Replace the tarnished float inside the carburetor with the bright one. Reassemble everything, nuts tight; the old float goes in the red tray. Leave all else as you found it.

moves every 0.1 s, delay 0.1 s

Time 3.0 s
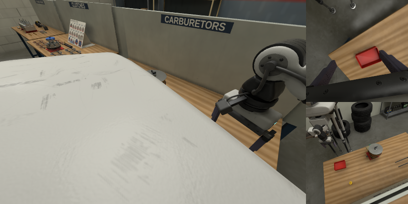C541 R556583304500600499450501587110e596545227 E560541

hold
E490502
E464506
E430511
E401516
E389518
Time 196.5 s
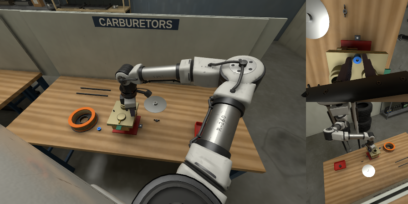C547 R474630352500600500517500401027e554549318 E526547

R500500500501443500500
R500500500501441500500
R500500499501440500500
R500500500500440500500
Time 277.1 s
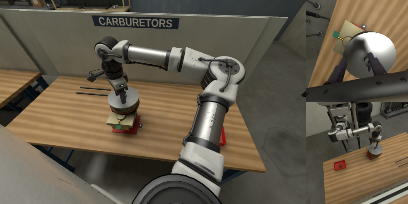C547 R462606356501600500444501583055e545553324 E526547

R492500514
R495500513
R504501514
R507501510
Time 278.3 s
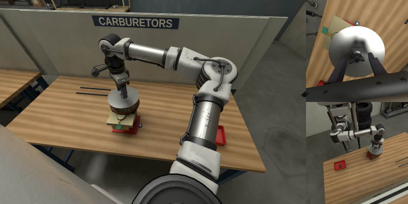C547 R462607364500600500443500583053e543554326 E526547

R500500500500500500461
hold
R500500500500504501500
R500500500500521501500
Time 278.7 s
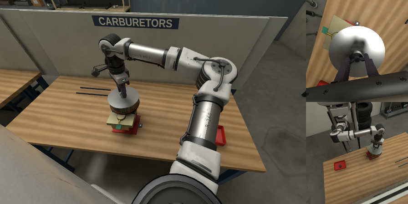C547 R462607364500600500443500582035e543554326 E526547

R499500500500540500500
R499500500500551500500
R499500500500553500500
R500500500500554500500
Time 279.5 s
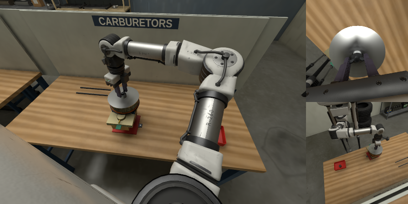C547 R463607364501600500558499581035e542547324 E526547

R499500500499554501500e501503501
R499500500499554501500e502505501
R499500500499554501500
R499500500499554501500e501500499
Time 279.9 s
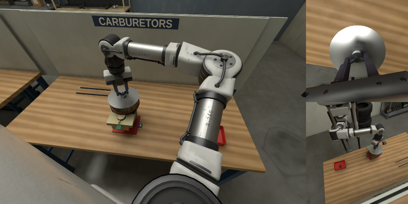C547 R463607364501600500599499510035e542547324 E526547

R499500500500552501500e502505501
R499500500500546501500
R499500500500539501500
R499500500500535501500e502502500
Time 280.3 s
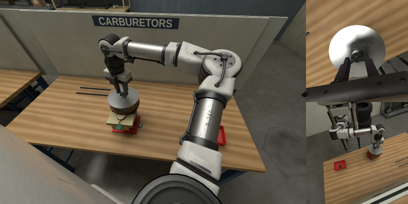C547 R463607364501600500587499451035e542548324 E526547

R499500500500533501500e503510502
R499500500500533501500
R499500500500532501500
R499500500500522501500
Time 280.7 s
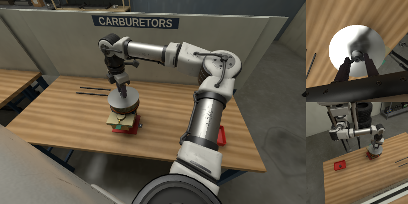C547 R463607364501600500556499417035e542548324 E526547

hold
hold
hold
R500500501500502500516
hold
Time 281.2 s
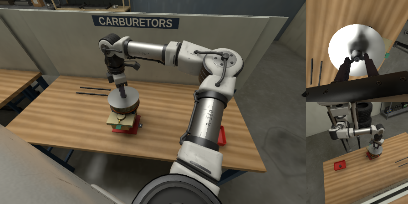C547 R462607364500600500540500408035e542547324 E526547

hold
hold
hold
hold
R500493499
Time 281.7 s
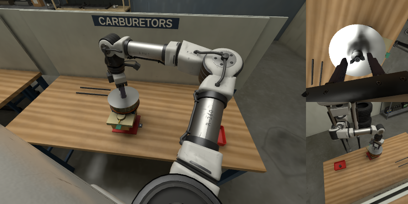C547 R462607364500600500539500408051e542547324 E526547

R500481499
R502469494e503490495
R506463484e509498495
R511468470500499500519e518499490
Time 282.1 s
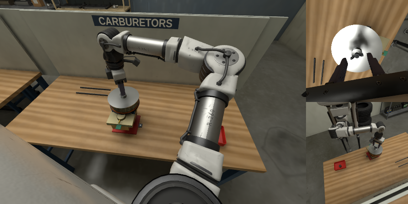C547 R463599363500600500539500408051e543545322 E526547

R516480459e525496484
R518489453500500500500
R519492451
R517494456
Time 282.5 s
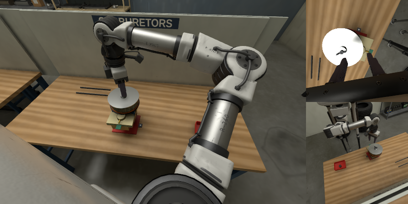C547 R468591349500600501539501408053e551543317 E526547

R513496465
R508498478
R503499490
hold
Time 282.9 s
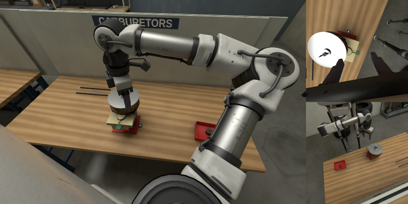C547 R474589334500600501539501408070e559541309 E526547

hold
hold
hold
hold
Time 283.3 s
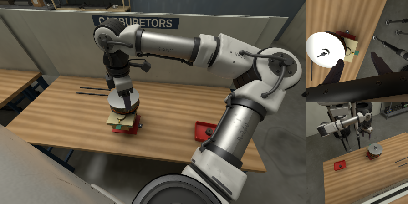C547 R473589334500600500539500408070e559541309 E526547

hold
hold
hold
hold
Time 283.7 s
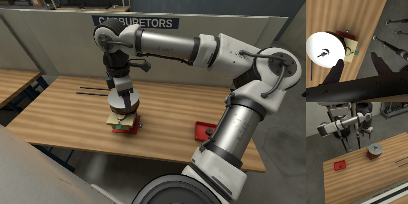C547 R473589334500600500539500408070e559541309 E526547

done
